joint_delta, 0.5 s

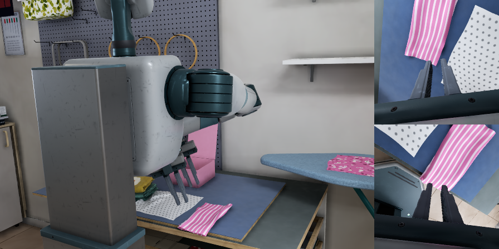R joints 82 -6 -116 115 75 -90 97, 364 35 119, 14 -29 -95, 46 -83 32, 20. L joints 82 36 -111 113 70 -49 -70, 535 79 121, 9 -34 -94, -44 83 -34, 20. Torso joints 739. Base. Camera -723 -638 657, 85 50 -20, 50 -87 -4

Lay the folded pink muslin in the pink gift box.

R529587458634380564376500 L463497519613336389858500 B500500500
